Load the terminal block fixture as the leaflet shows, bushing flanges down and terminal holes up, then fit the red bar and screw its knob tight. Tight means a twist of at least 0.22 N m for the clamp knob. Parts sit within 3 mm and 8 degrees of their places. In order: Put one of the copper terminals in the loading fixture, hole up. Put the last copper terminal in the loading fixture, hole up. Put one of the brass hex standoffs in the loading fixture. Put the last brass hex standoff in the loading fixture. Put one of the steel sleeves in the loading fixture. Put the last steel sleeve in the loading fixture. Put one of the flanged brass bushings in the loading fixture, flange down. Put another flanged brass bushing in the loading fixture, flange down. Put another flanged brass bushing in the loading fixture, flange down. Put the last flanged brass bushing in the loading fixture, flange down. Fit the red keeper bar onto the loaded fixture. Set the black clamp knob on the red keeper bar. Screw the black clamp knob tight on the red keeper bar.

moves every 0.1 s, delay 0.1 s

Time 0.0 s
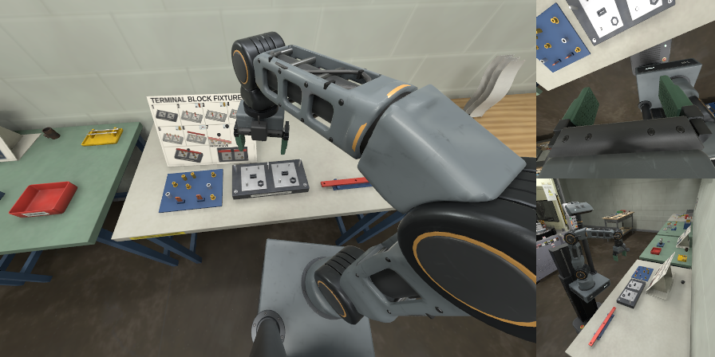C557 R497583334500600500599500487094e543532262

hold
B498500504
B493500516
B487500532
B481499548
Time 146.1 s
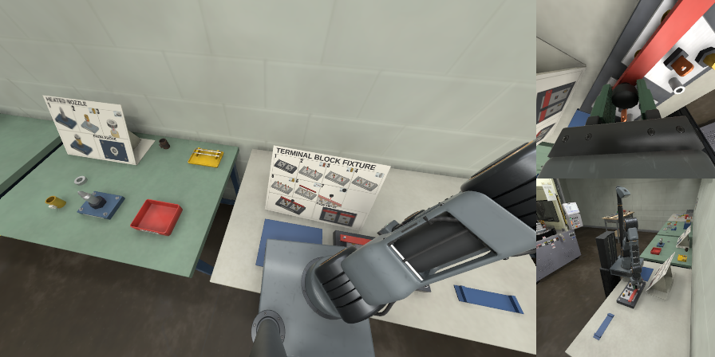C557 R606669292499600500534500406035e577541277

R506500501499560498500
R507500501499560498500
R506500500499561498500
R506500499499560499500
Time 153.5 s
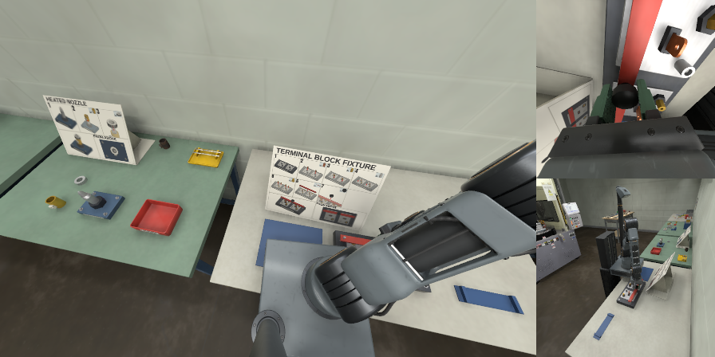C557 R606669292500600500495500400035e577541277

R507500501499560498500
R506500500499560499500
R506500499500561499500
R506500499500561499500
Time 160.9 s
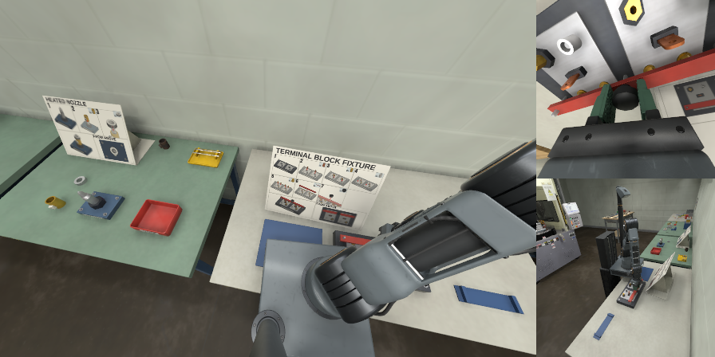C557 R606670292500600500408500540035e577541277

R503499500500513499500
R503499500500515499500
R503499500500515499500
R503499500500510499500
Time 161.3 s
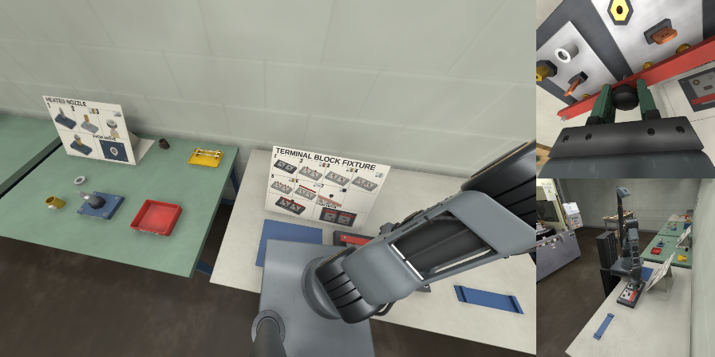C557 R606670292500600500417500556035e577541277

R503499500500505499500
hold
hold
R503499500500508499500
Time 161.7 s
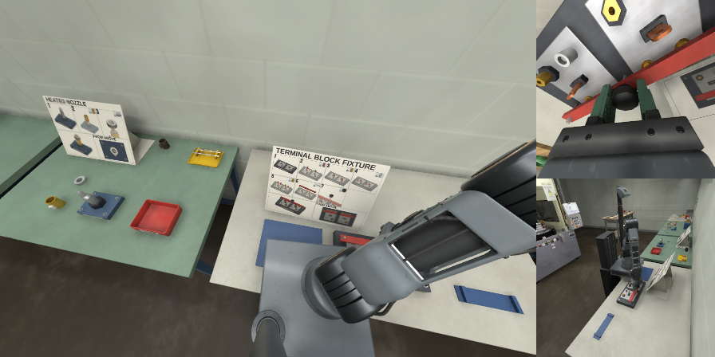C557 R606670292500600500419500558035e577541277

R503499500500513499500
R503499500500516499500
R503499500500515499500
R503499500500511499500
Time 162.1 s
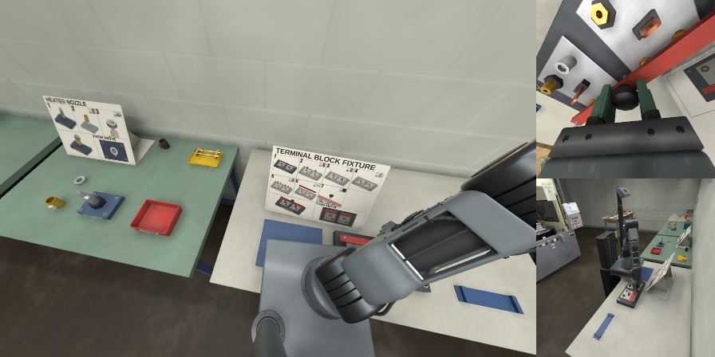C557 R606670292500600500430500572035e577541277

hold
hold
R500500500500500500500
hold
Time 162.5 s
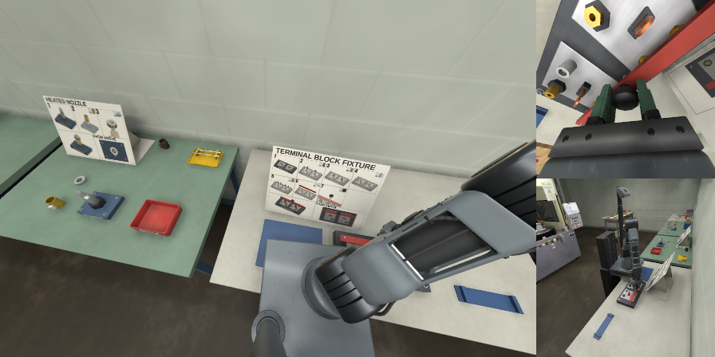C557 R606670292500600500433500574035e577541277

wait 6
R500500500500500500515
R500500500500500500511
hold
hold
hold
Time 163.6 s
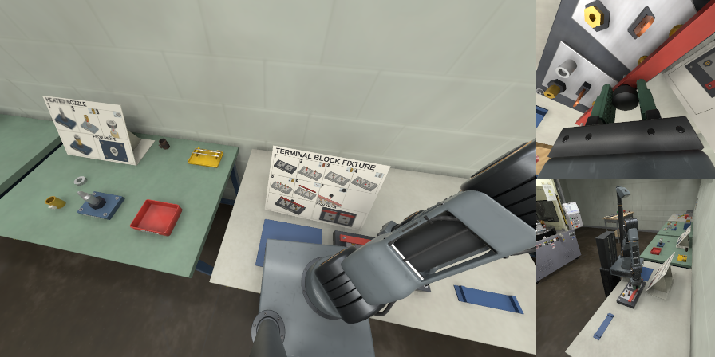C557 R606670292500600500433500574039e577541277

hold
R500500500500500500514
R501491500500502499500
R502478500
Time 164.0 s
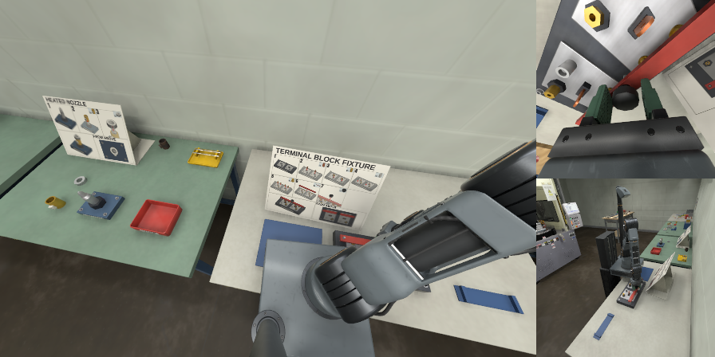C557 R606670292500600500433500574046e576541276

R500464495
R497452486
R494449475
R492453466
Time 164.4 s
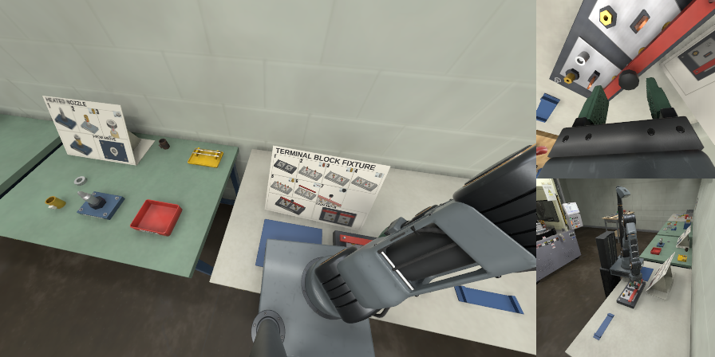C557 R606653289501600500434500575060e556533265

R492464467
R494474473
R496485484
hold
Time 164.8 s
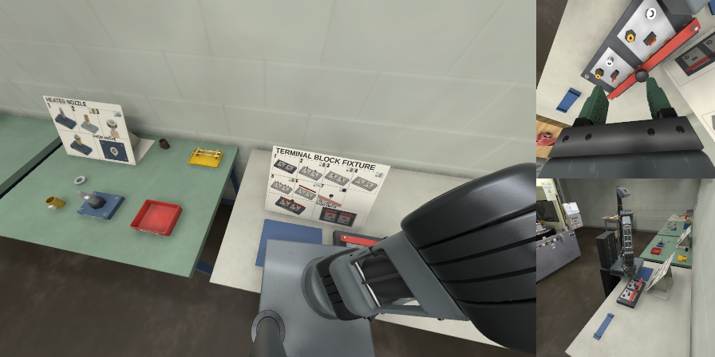C557 R603638276501600501434500575060e540532259

hold
hold
hold
hold
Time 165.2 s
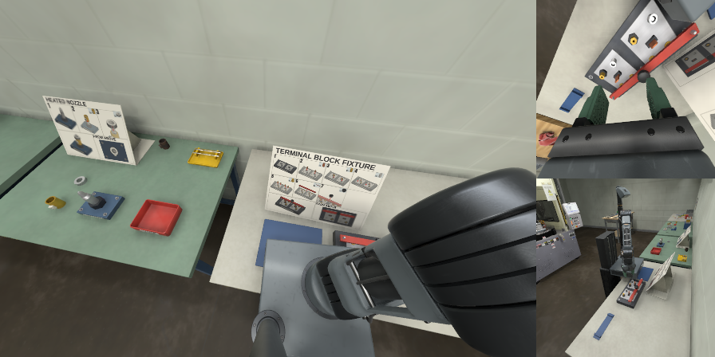C557 R603638276501600500434500575060e540532259

hold
hold
hold
hold
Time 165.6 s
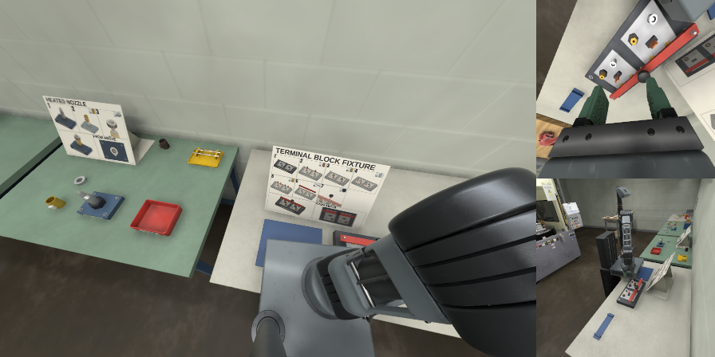C557 R603638276501600500434500575060e540532259

hold
hold
hold
hold
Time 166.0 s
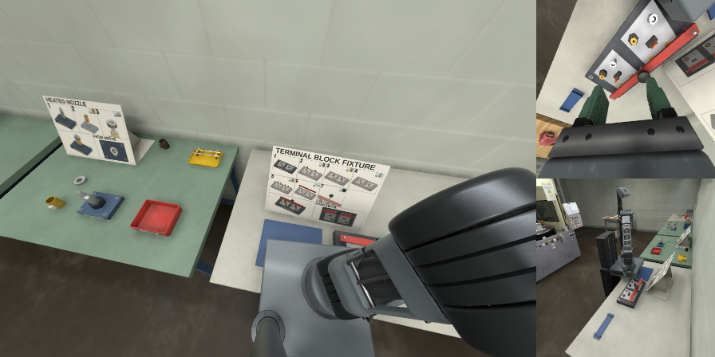C557 R603638276501600500434500575060e540532259

done
